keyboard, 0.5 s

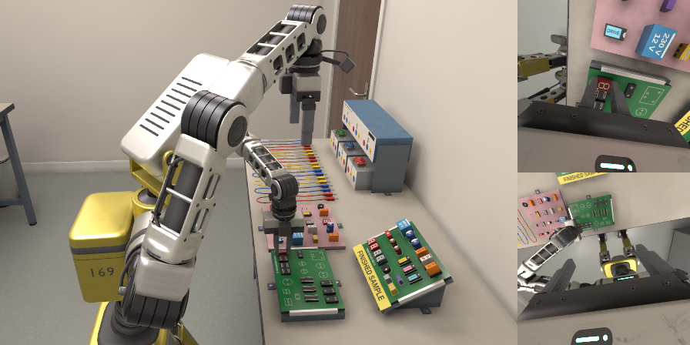R 89 317 822, 0 100 0, 12 0 -99, 110. L 76 758 984, 1 100 0, 100 -1 8, 24. Base. Camera 793, 0 46 89, 100 -1 0

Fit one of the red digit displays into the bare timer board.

L> r3 z15
